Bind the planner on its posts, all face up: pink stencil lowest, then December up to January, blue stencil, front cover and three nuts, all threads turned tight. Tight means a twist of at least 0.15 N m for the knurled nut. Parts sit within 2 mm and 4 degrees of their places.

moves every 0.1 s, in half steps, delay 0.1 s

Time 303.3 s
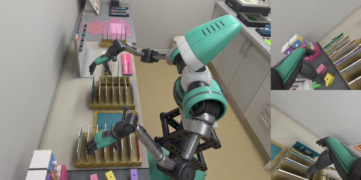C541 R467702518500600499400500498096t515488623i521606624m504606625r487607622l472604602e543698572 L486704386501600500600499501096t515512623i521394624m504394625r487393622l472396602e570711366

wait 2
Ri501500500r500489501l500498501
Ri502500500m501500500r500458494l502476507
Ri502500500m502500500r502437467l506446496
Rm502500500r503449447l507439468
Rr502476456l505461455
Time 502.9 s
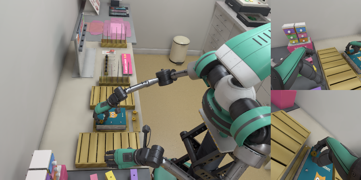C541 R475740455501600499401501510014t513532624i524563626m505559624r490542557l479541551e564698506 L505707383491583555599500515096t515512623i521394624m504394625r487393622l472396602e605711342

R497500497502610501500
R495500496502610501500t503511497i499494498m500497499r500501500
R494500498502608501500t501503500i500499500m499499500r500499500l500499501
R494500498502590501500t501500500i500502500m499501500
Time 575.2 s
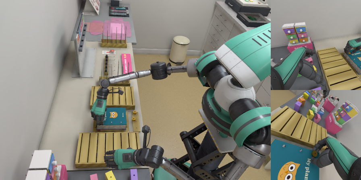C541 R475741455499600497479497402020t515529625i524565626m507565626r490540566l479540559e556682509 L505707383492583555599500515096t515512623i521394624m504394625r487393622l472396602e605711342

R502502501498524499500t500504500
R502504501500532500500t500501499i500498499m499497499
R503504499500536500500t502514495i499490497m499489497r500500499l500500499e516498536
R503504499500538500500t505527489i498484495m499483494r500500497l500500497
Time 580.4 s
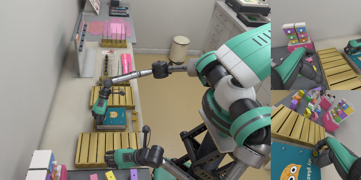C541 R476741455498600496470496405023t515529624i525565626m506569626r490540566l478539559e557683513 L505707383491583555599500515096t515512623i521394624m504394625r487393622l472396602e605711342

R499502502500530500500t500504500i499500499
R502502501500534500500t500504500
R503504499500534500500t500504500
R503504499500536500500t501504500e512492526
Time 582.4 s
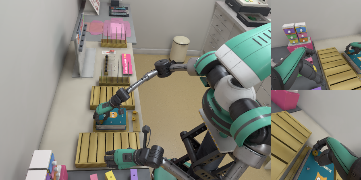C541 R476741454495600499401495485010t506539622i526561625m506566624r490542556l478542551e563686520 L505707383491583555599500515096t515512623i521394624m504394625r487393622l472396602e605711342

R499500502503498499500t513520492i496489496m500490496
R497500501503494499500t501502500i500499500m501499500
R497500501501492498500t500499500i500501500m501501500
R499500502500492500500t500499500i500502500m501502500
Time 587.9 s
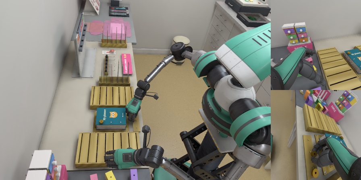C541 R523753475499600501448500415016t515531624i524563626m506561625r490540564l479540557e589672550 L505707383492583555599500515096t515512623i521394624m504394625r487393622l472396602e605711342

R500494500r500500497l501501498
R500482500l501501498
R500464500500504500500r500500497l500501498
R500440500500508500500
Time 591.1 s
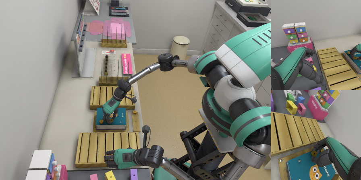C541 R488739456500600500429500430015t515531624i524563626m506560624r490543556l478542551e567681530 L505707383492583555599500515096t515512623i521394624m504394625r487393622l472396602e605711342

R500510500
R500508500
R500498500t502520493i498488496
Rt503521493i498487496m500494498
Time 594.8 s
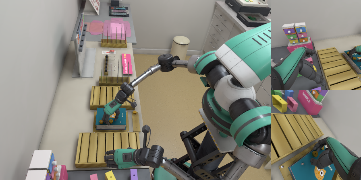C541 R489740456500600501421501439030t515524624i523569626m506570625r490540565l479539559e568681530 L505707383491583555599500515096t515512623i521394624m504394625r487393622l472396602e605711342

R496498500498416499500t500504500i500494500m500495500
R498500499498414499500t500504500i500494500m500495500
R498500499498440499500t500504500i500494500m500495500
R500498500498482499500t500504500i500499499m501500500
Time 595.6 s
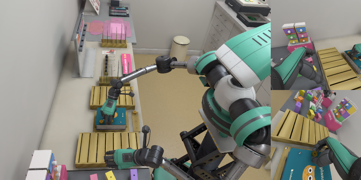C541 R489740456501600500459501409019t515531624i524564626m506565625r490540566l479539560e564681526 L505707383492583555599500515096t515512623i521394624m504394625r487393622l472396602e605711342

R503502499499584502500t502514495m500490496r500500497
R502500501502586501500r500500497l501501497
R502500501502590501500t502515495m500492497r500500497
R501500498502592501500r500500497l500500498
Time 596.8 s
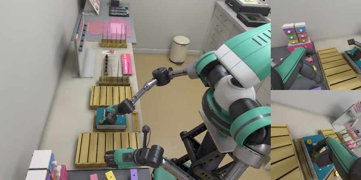C541 R489740455499600499444500583017t514530624i524561626m506563625r490541558l479541552e558692499 L505707383491583555599500515096t515512623i521394624m504394625r487393622l472396602e605711342

R503498499501500498500t501499500i500502500m500502500
R502498501501450498500t500498500i500502500m500501499e508492552
R503498503500412500500t500494500i500507500m500505499r500500501l500500501
R503498503500398500500t500495500m500506500r500500503l500500503
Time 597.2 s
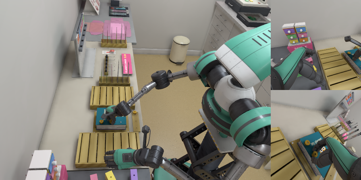C541 R489740455500600500434500575022t514528624i524564626m506566625r491540559l478540553e559691507 L505707383492583555599500515096t515512623i521394624m504394625r487393622l472396602e605711342

R504500501499394497500m500504500r500500504e531474593
R502500501499394497500r500499503l500500503
R499498502498394499500r500500502l500500503
R499502502498394499500r500500502
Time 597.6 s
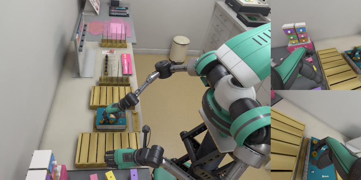C541 R489740455500600500401500515031t514524624i524570626m506570625r491540562l478540556e564686521 L505707383491583555599500515096t515512623i521394624m504394625r487393622l472396602e605711342

R499500502498394499500e510460542
R499498504498404499500r500500502l501500501
R496496505498414499500r499501502
R496496500498418499500t501501500i500498499
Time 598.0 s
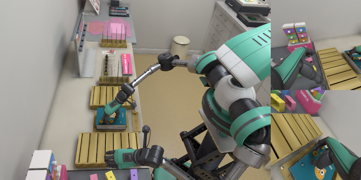C541 R489740456501600501423501436031t514524624i524570626m506570625r491540565l479540559e567679530 L505707383492583555599500515096t515512623i521394624m504394625r487393622l472396602e605711342

R496496499496418499500t501506499i499495499m500497499r500501500
R497498501498414499500t501503501i500496500m500496501r500500501
R496498500497406501500t500503501i500496501m500496501
R496500499497404501500t500502501i500496501m500496501
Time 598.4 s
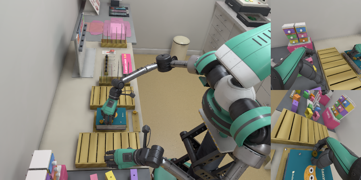C541 R489740456501600501476501403025t515527624i524566625m506567625r490540566l479540559e561681521 L505707383491583555599500515096t515512623i521394624m504394625r487393622l472396602e605711342

R499500497498434499500t500505500i500499500m500494500
R501498498500474500500t500505499i500501499m500494499
Rt500500499m500494499
Rt500502499i500498499m500499499
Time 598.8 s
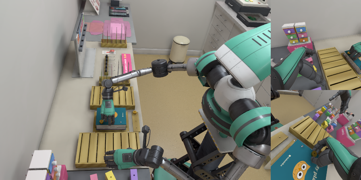C541 R488740456501600500515500401019t515530625i524566625m506562626r490540566l479540559e556680513 L505707383492583555599500515096t515512623i521394624m504394625r487393622l472396602e605711342

Rt500508498i499494499m500496498r500500498
Rt501514497i499492499m500494497r500500497l500500497
R501500503500520500500t501511498i499495499e510496525
R503502503502564501500t501513496i499493498m500493497r500500497
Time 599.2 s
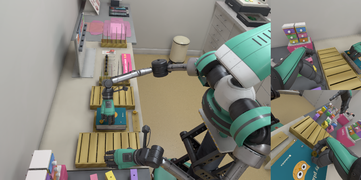C541 R488740456501600500513500401016t515531624i524563625m506562625r490540564l479540558e557680515 L505707383492583555599500515096t515512623i521394624m504394625r487393622l472396602e605711342

R503502503502592501500t501515495i499492498m500492497r500500497l501501498
R504500501500592500500t501517494i499491497m499491496l501501498
R504502501500584500500t502520493i498490497m499489495r500500497l501501498
R504502500499582502500t503521493i498489497m499488495l500500498e527500531
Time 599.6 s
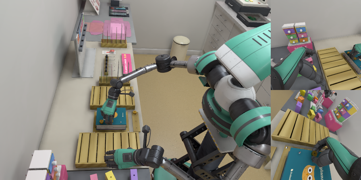C541 R489740456501600501453501412015t515532624i524563625m506562625r490540561l479541555e565679528 L505707383491583555599500515096t515512623i521394624m504394625r487393622l472396602e605711342

R503502497499584502500r500501497l500500498e525528512
R503502497500588500500l500500498e522550493
R501502496502596501500r500501498l500501498
R501502496501604503500
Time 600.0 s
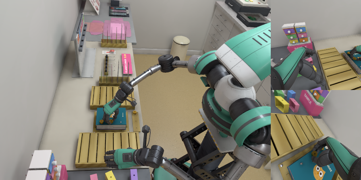C541 R489740456501600499409501458015t514533624i524563625m506562625r490541558l479541552e569686528 L505707383492583555599500515096t515512623i521394624m504394625r487393622l472396602e605711342

R500500496501608503500i498489496r500501498
R499500497502608501500
R499500497502610501500e467526413
R499500497502610501500t503515495i499493498m500493497
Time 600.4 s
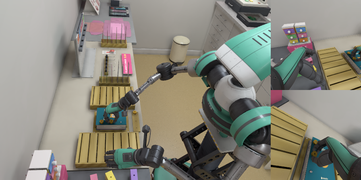C541 R489740456500600499407501536015t514532624i524562625m506561625r490542556l478542551e564693514 L505707383491583555599500515096t515512623i521394624m504394625r487393622l472396602e605711342

R497498497502610501500t501505499i500498500m500498499e466508393
R499498497502598501500t500499500i500501500m500501500r500500501
Rt500499500i500502500m500501500
R501498498503496499500t501499500i500502500m500502500
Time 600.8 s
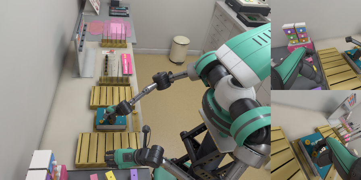C541 R489740455499600499454500589018t514530624i524563625m506563626r490542557l478542551e559695496 L505707383491583555599500515096t515512623i521394624m504394625r487393622l472396602e605711342

R500498500501446498500t501498500i500503500m500502500
R502498501501412498500t501494500i500506500m500506500r500499502l500499501e520492589
R503500503500396500500m500507499r500500503
R503502503498394499500m500504500r500499503l500498505
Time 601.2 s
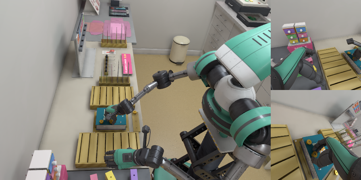C541 R489740455500600500419500559026t515526624i524568625m506567626r490541558l478541552e563693512 L505707383492583555599500515096t515512623i521394624m504394625r487393622l472396602e605711342

R502500501499394497500l500499504e531468587
R502500501499394497500m501500500r499501504
R501498503498396499500r499501504l500500502
R501500503498400499500e510464542
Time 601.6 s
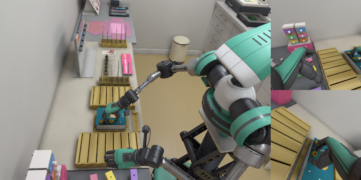C541 R489740455501600501401501484031t515524624i524570625m506570625r490541562l478540556e568686527 L505707383491583555599500515096t515512623i521394624m504394625r487393622l472396602e605711342

R497498503498406499500r500500502l501500502
R494498504496412500500
R497496503496414500500t500503500i499499500m500499500r500499502l501499502
R497496501498414499500t501509498i499496499m500496499r500499500l501500500
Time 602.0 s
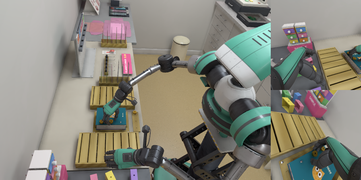C541 R489740456500600501435501424032t515524624i524570625m507570625r490541565l479540558e567682529 L505707383491583555599500515096t515512623i521394624m504394625r487393622l472396602e605711342

R497498501498410499500t500504500i500495500m500495500r500499501l500500501
R497500501498402499500t500504500
R498500499498408499500i500502501m500501501
Rt500503500
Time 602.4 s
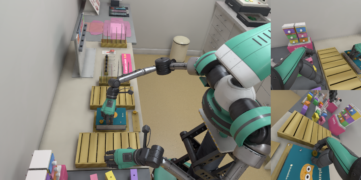C541 R489740456501600500498500400022t515530624i524566625m507566625r490540566l478539559e558683515 L505707383491583555599500515096t515512623i521394624m504394625r487393622l472396602e605711342

R500498500500504500500t500503500
R501500503502556501500t500501499i500497499m500498499e529498554
R504502501502588501500t501508497i499493498m499494498r500500498l501500499
R504500500499594502500t502515495i499489497m499490497r500500497l501500497
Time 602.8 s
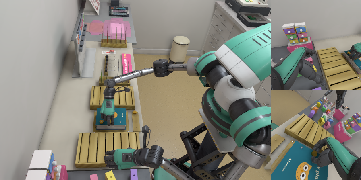C541 R488740456501600501484501401020t515532624i524567625m507567625r490540566l478539559e563682523 L505707383492583555599500515096t515512623i521394624m504394625r487393622l472396602e605711342

R503500497499590502500t502520493i499488497m499489496
R501500496499586502500r500500497l501500497
R501500496500584500500m500492497r500500497l501500498
R501500498500586500500l500500498
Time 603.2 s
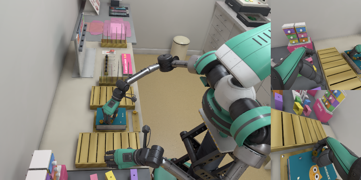C541 R489740456501600500426500433015t514533623i524564625m506563624r490540562l479539556e568681530 L505707383492583555599500515096t515512623i521394624m504394625r487393622l472396602e605711342

R501500498501596503500t504519493r500500497l500500498
R499498497501604503500l500500498
R499498497500606500500
R499498497502606501500r500501498l500501498
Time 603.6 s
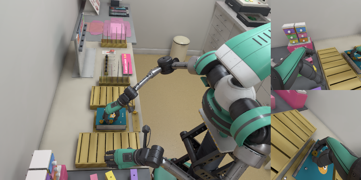C541 R489740455500600499400500498015t514534623i524564625m506564624r490540559l479540553e566688523 L505707383491583555599500515096t515512623i521394624m504394625r487393622l472396602e605711342

R496498499502608501500
R496498499502608501500
R498498499502608501500t504520493r500501499l500501499
R498498499503596499500e473502402
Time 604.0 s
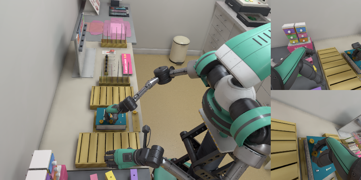C541 R489740455500600499423500563015t514533623i524563625m506563624r490541558l478540552e561693508 L505707383491583555599500515096t515512623i521394624m504394625r487393622l472396602e605711342

R500496500503558499500
Rt505520493i498491497r500501499
hold
hold
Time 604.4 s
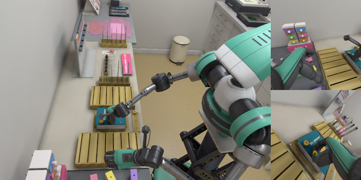C541 R489740455499600500458500591015t514533623i524564625m506564625r490542557l478541551e558693495 L505707383492583555599500515096t515512623i521394624m504394625r487393622l472396602e605711342

R499498502500496500500t503514495i498494498m500494498
R499498502501490498500t500504499i500498500m500498500
R500498500501486498500t499499500i500501500m500501500
R500498500498478499500t500499500m500502500
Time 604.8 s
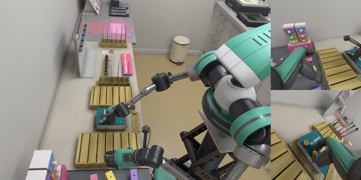C541 R489740455499600500454500589017t514532624i524564625m506564625r490542556l478541551e558693497 L505707383491583555599500515096t515512623i521394624m504394625r487393622l472396602e605711342

R502500501498446499500t500499500i500502500m500502500
R501500503501410498500t500498500i500502500m500502500
R503500503501394498500t500495500i500504500m500504500r500499502l500499501e526480600
R503500503499392497500t500493500r500499504l500499503
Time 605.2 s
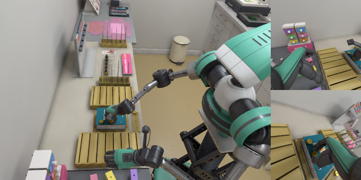C541 R489740455500600500418500557022t514529624i524567625m506567625r490542556l478541551e562692513 L505707383492583555599500515096t515512623i521394624m504394625r487393622l472396602e605711342

R501500503498390499500t501495500
R502502501498390499500i500501500r500499506l501499506e528464573
R501500503498398499500l501499504
R501498503498406499500m501500500r500500504l501499504e505460536
